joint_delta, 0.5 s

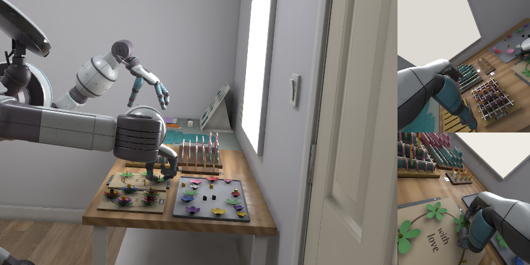R joints 124 9 -96 111 50 -73 74, 606 267 12, 0 0 -100, 82 57 0, 12, tips 24 34 133, 26 79 135, 9 54 88. L joints 23 67 58 117 79 -101 7, 501 623 242, 0 0 -100, -100 0 0, 119, tips 21 14 152, 30 -130 154, 6 -130 154. Torso joints 274. Camera 742 -1548 538, -1 98 -18, 100 2 7

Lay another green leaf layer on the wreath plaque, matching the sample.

R500500500500500500500512t500493500i499511500m500500505
